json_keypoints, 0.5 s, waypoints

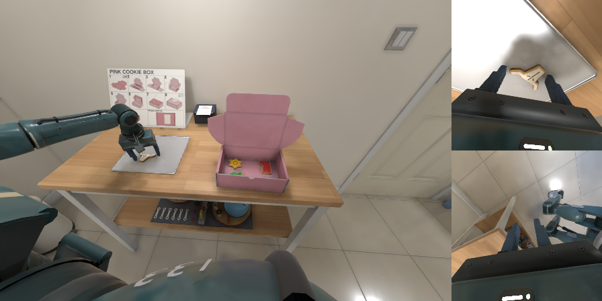R 314 -364 172, 1 9 -100, -100 1 -1, 30. L 455 498 19, 16 13 -98, -62 79 0, 81. Base. Head 19 40. Camera 110 27 447, 73 24 -64, 32 -95 0
{"right": {"points": [312.4, -374.8, 291.7, 339.0, -364.1, 172.6, 288.9, -363.6, 171.9]}, "left": {"points": [435.6, 482.4, 136.5, 423.8, 537.3, 19.1, 485.9, 457.9, 18.9]}, "base": [0.0, 0.0, 0.000], "head": [0.324, 0.700]}

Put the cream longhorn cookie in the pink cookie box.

{"left": {"points": [435.6, 482.4, 136.4, 426.1, 534.3, 18.9, 483.6, 460.9, 18.9]}, "base": [0.1, -0.2, 0.000]}
